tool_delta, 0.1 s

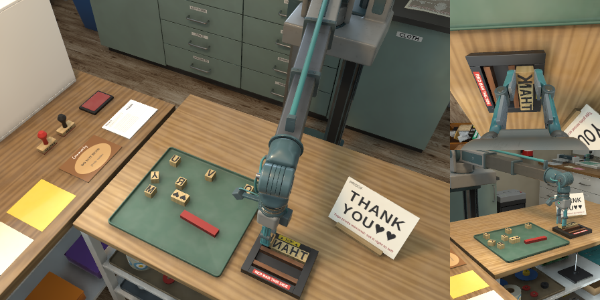R 112 941 570, 0 100 0, 47 0 88, 29. Camera 997, 0 73 68, 100 0 0

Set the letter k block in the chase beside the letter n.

R499500503500500500492
